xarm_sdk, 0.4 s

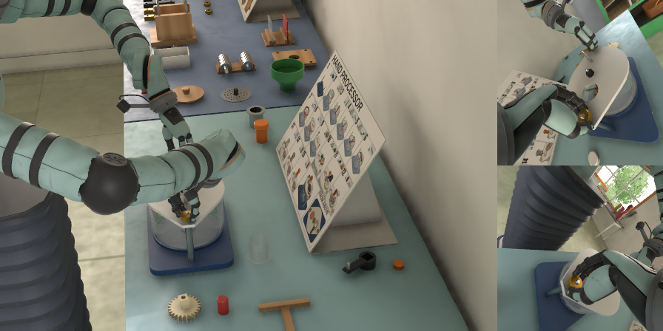R 414 -104 137, 0 -1 -100, -61 79 0, 20, tips 13 23 104, 20 55 105, 5 56 105. L 413 107 136, 0 0 -100, -61 79 0, 19, tips 14 -24 104, 21 -54 105, 5 -56 105. Base. Camera 401 -1394 1082, 9 83 -55, 99 -13 -4
right.set_servo_cartesian([413.7, -104.2, 136.8, -179.7, -0.3, -142.1])
right.set_gripper_position(207)
right.move_thumb(13.1, 23.1, 104.0)
right.move_index(20.4, 54.9, 105.2)
right.move_middle(5.1, 55.8, 105.1)
left.set_servo_cartesian([412.7, 106.8, 135.7, 179.9, 0.1, -142.3])
left.set_gripper_position(197)
left.move_thumb(13.9, -23.8, 104.1)
left.move_index(20.7, -54.5, 105.2)
left.move_middle(4.6, -55.7, 105.2)
base.move(0.0, 0.0, 0.0)

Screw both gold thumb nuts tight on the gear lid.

right.set_servo_cartesian([413.7, -104.7, 137.4, -180.1, 0.0, -156.1])
right.set_gripper_position(47)
right.move_thumb(14.7, 41.5, 98.0)
right.move_index(19.1, 45.3, 102.4)
right.move_middle(4.6, 46.0, 101.1)
left.set_servo_cartesian([414.4, 108.3, 136.4, 179.9, 0.0, -156.0])
left.set_gripper_position(41)
left.move_thumb(14.7, -48.0, 94.3)
left.move_index(18.3, -41.2, 100.9)
left.move_middle(4.7, -41.7, 99.7)
base.move(0.2, 0.0, 0.0)
